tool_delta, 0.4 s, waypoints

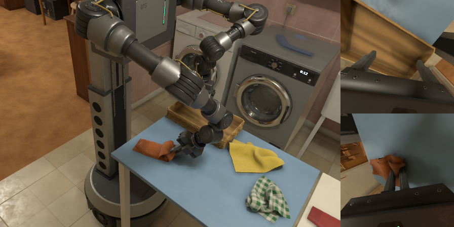R 95 878 840, -60 77 23, 71 64 -28, 11. L 198 770 1073, 0 100 0, -92 0 40, 110. Base. Camera 903, 5 62 78, 100 -9 0

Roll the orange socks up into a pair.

R499501500500500500492 L501500500 B500500500
